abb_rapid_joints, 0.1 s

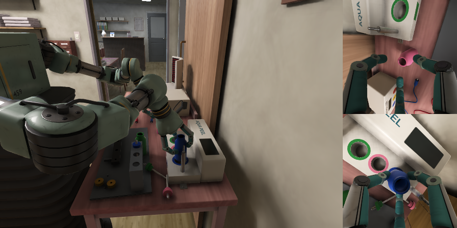R joints 79 25 -85 94 -148 91 -56, 610 -70 106, 42 11 -90, 18 -98 -3, 40, tips 0 -31 146, 23 12 145, -23 12 146. L joints 56 40 -54 121 87 -122 141, 537 200 126, 50 -2 -87, -68 -62 -38, 66, tips 0 41 147, 35 -20 147, -35 -20 147. Torso joints 361. Base. Camera 528 -599 475, 8 91 -42, 100 -8 2
T_ROB_R: MoveAbsJ [78.9,24.9,-84.8,94.1,-148.3,91.2,-55.8], vmax, fine, tool0;
T_ROB_R: g_MoveTo 40.1;
T_ROB_R: Set_thumb [0.0,-31.3,146.4];
T_ROB_R: Set_index [23.3,12.3,145.4];
T_ROB_R: Set_middle [-23.4,12.4,145.6];
T_ROB_L: MoveAbsJ [55.7,40.4,-53.7,120.8,87.5,-122.4,141.4], vmax, fine, tool0;
T_ROB_L: g_MoveTo 65.6;
T_ROB_L: Set_thumb [0.0,41.3,146.7];
T_ROB_L: Set_index [35.1,-20.0,146.7];
T_ROB_L: Set_middle [-35.3,-20.4,146.7];
Set_torso [361.2];
Set_base [0.0,0.0,0.0];

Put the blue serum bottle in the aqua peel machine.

T_ROB_R: MoveAbsJ [77.6,24.5,-85.1,92.4,-147.9,90.2,-56.5], vmax, fine, tool0;
T_ROB_R: g_MoveTo 25.2;
T_ROB_R: Set_thumb [0.0,-17.7,141.4];
T_ROB_R: Set_index [13.0,1.8,140.4];
T_ROB_R: Set_middle [-13.1,1.8,140.5];
T_ROB_L: Set_thumb [0.0,41.5,146.5];
T_ROB_L: Set_index [35.4,-20.2,146.8];
T_ROB_L: Set_middle [-35.3,-20.1,146.8];
